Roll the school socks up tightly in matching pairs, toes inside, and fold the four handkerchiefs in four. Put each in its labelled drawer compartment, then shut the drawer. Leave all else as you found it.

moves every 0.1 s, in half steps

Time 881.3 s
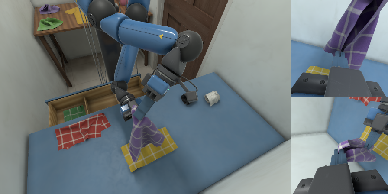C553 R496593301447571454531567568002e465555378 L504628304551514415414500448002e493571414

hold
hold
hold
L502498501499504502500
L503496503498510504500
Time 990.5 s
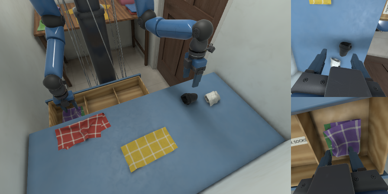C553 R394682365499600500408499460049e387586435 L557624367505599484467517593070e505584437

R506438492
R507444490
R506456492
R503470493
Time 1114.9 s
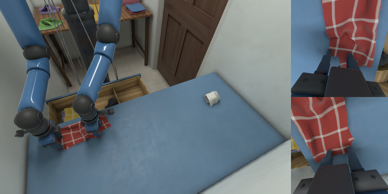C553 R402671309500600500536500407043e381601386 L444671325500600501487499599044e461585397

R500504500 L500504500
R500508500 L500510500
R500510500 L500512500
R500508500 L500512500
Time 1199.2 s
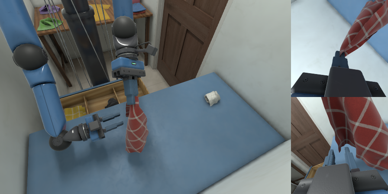C553 R478634322590505542539529413030e398583356 L492589310513556418570554547002e477600425

R529502513
R527502512
R524500511
R518500508
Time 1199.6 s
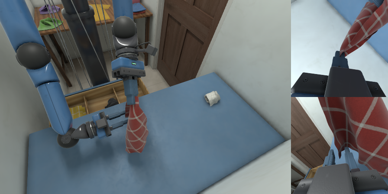C553 R484634325590505542539529413030e402582356 L492589310513556418570554547002e477600425

R513500506
R505500502
hold
hold
R500500500500500500470
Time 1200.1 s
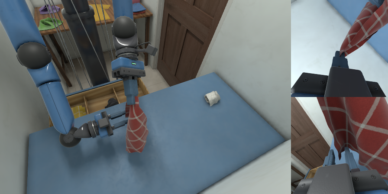C553 R486634325590505542539529413030e403582356 L492589310513556418570554547002e477600425

hold
hold
hold
hold
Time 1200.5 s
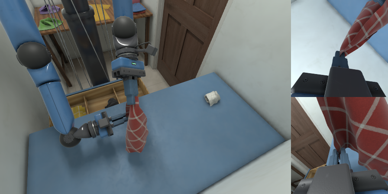C553 R486634325591505542539529413003e403581356 L492589310513556418570554547002e477600425

hold
hold
hold
hold
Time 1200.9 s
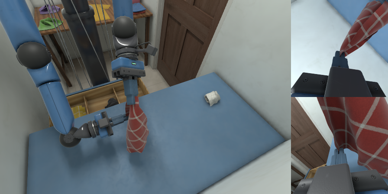C553 R486634325590505542539529413002e403581356 L492589310513556418570554547002e477600425

hold
hold
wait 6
R495500498497500503500 L499500502502498501500
R488500497492500507500 L497500503503496503500
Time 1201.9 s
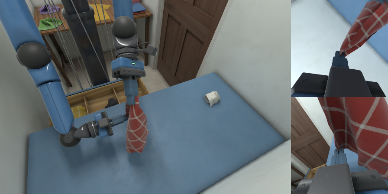C553 R485634325590506542539528412002e402583357 L492589310513556418569554548002e477599424

R480498495489502510500 L497498503501494507500
R476496496486504511500 L496498505503490508500
R472494494483504514500 L493500506502488510500
R467492491479504517500 L493500506502486510500
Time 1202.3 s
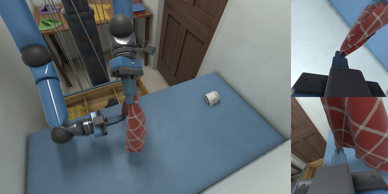C553 R480634324590520539535522409002e395591367 L491589310515559420562557554002e476599423

R466492489481504518500 L495502506504486511500
R466492487482504516500 L496500505503486512500
R466490487479502517500 L496500505504486511500
R466488487479502517500 L494500504504486511500
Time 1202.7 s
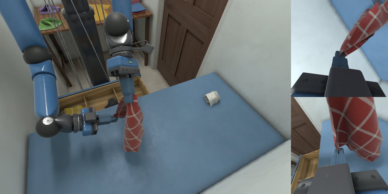C553 R472632321587537532530513405002e390596375 L490589312518562424551560561002e475599422

R465486486481504518500 L495502506503486512500
R462486483481504518500 L495502506503486512500
R461482480481502518500 L495500506504486511500
R461480480481502518500 L493502506504486511500
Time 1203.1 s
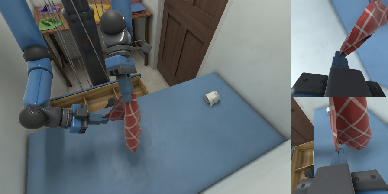C553 R465629318582551524526503404002e387598378 L489590313520566427540562567002e475598420

R463478481479504517500 L494504504502486510500
R463478481479504517500 L496504505502486510500
R464476482481502518500 L496502505503486512500
R467474481481502518500 L495502506503486512500
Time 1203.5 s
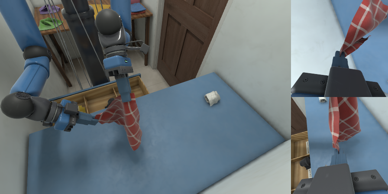C553 R455623313574567512524491403002e385599380 L488591314523569432526563573002e474597418

R472474481481504518500 L493504506504486511500
R472472481481504518500 L493504506504486511500
R473468481479502517500 L496504505504486511500
R474466480479502517500 L496504505503486512500
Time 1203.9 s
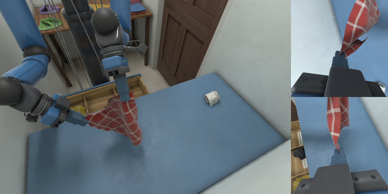C553 R448617309564577500524480405002e385599380 L487592315524573436513563577002e473597416

R476466480481504518500 L495504506503486512500
R478466481481504518500 L495504506504486511500
R481468483481502518500 L496506505504486511500
R485470484479504517500 L494506504504486511500
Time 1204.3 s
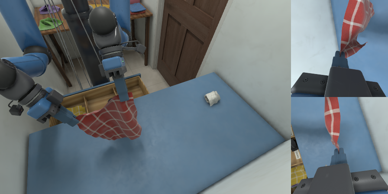C553 R444610305554583488525470408002e387598378 L486593316524577440500561579002e473596415

R488472488479504517500 L493506506503486512500
R489472491480504520500 L495504506501486512500
R490474489480504520500 L495504506502486510500
R492476490479502517500 L496506505504486511500
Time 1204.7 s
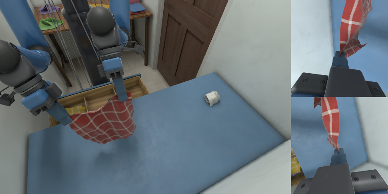C553 R441604302541587473527460412002e389597378 L484594317524580444487559579002e472595413

R491476491479502517500 L496506505504486511500
R491478491481504518500 L495506506504486511500
R494480493482504516500 L495506506504488511500
R496482494484502515500 L496506505502490510500
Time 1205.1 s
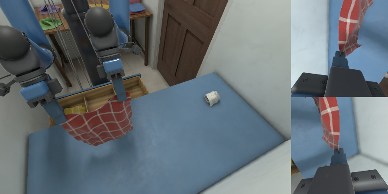C553 R439599300527586458531451419002e392597379 L483596318522584450472555579002e472594412

R497486497488502512500 L497504503501492507500
R498490499490502507500 L497504501502494505500
R498496499494500504500 L499502502501496503500
hold
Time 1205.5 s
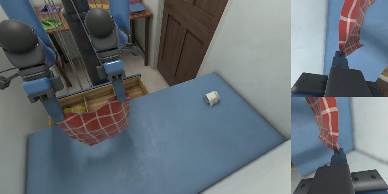C553 R438597299521585452534447422002e393597380 L483597319521585452466553578002e472594411

hold
hold
hold
hold
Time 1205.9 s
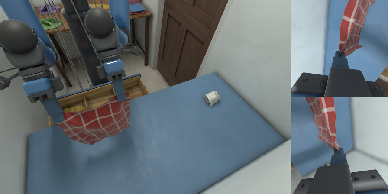C553 R438597299521585452534447422002e393597380 L483597319521585452466553578002e472594411

hold
hold
hold
hold
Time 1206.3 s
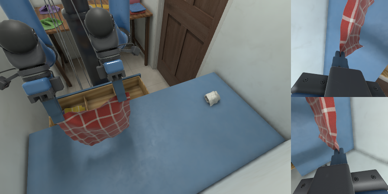C553 R438597299521585452534447422002e393597380 L483597319521585452466553578002e472594411

hold
hold
hold
hold
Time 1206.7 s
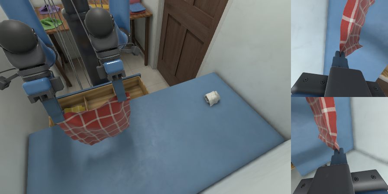C553 R438597299521585452534447422002e393597380 L483597319521585452466553578002e472594411

hold
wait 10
R500502500 L500502500
R500508500 L500508500
R498512499 L501512498
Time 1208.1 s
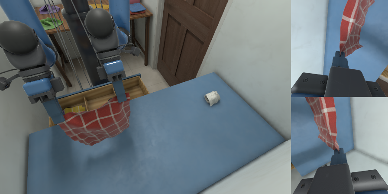C553 R438598299521585452534447422002e393598380 L483598319521585452466553578002e472594412

R498516499 L503516499
R499518497 L502518501
R499520497 L502520501
R499520497 L503522499
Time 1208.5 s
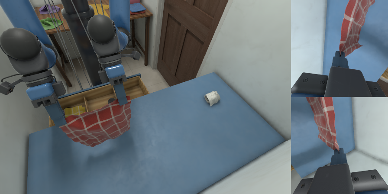C553 R438602299521585452534447422002e391598382 L483602319521585452466553578002e472595414

R501520498 L503522499
R500520500 L501518498
R498516499 L500516500499498502500
R498512499 L500514500
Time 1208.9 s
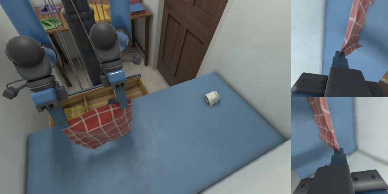C553 R438606298521585452534447422002e390599384 L484605318521585452466553578002e473596416

R500510500 L500510500
hold
R500500500
hold
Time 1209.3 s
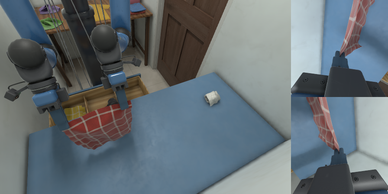C553 R438607298521585452534447422002e390599385 L484607318521585452465553578002e473597416

hold
hold
hold
hold
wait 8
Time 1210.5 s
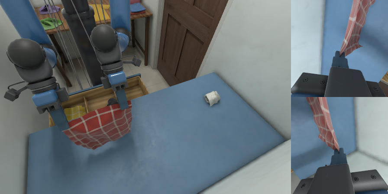C553 R438607298521585452534447422002e390599384 L484607318521585452465553578002e473596416

R503504493 L505502494
R507508485 L509506484
R509512480 L509512480
R510516478499500497500 L510518478498502499500
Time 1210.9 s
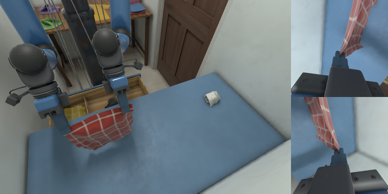C553 R439609295521585452534447422002e391599383 L485609315521585452465553578002e473596415

R508520482 L507522484
R504524491 L504524491
R498526504 L498528504
R493526515 L495528515
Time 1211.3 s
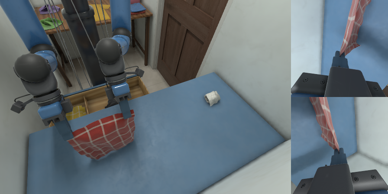C553 R440615294522585451534447422002e390599384 L486616314521585451466553578002e474596416

R492522523 L491522525
R489518530 L487514529
R485514533 L486514531
R485512533 L486512531
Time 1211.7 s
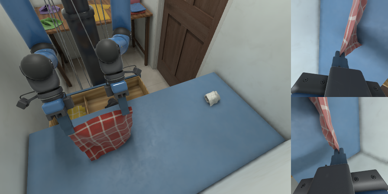C553 R438619299522585451534447422002e386601390 L484619319521585451466553578002e473599422

R486510531 L485512533
R486512531 L485512533
R486512531 L486512531
R486512531 L487512529
